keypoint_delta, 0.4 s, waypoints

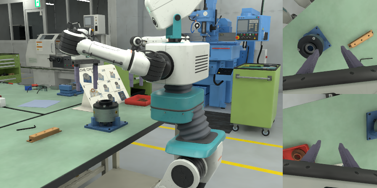R -32 278 1697, 0 100 0, -77 0 -64, 64. L -268 238 1364, 0 100 1, -83 0 -55, 79. Base. Camera 1256, 0 20 98, 100 0 0

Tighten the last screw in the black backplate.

R500499500503501503497501497 L474492421516500466486500531 B500500500
